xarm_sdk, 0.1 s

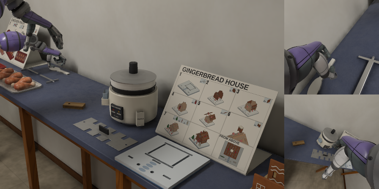R 406 -264 372, 0 0 -100, 100 0 0, 96, tips 15 -12 123, 21 106 124, 4 106 125, -13 107 122. L 622 482 54, 18 -6 -98, -95 23 -19, 21, tips 16 -22 106, 17 -72 108, 6 -44 74, -10 -40 66. Base. Camera 177 -1517 678, 42 83 -37, 89 -45 1
right.set_servo_cartesian([406.1, -264.1, 371.8, 180.0, 0.0, 90.0])
right.set_gripper_position(850)
right.move_thumb(14.9, -12.0, 123.1)
right.move_index(21.1, 105.6, 124.2)
right.move_middle(3.9, 106.3, 125.3)
right.move_ring(-12.6, 106.7, 121.6)
left.set_servo_cartesian([622.3, 481.6, 53.9, -169.1, -0.9, -103.7])
left.set_gripper_position(186)
left.move_thumb(16.1, -21.9, 106.0)
left.move_index(16.8, -72.2, 107.7)
left.move_middle(6.2, -43.6, 74.1)
left.move_ring(-9.9, -40.1, 66.3)
base.move(0.0, 0.0, 0.0)

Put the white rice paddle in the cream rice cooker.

right.set_servo_cartesian([406.0, -264.2, 371.7, 180.0, 0.0, 90.0])
left.set_servo_cartesian([629.6, 505.3, 48.8, -171.6, -2.6, -94.6])
left.set_gripper_position(187)
left.move_thumb(16.1, -21.8, 105.9)
left.move_index(16.8, -72.3, 107.8)
left.move_middle(6.2, -43.6, 74.3)
left.move_ring(-9.9, -40.1, 66.4)
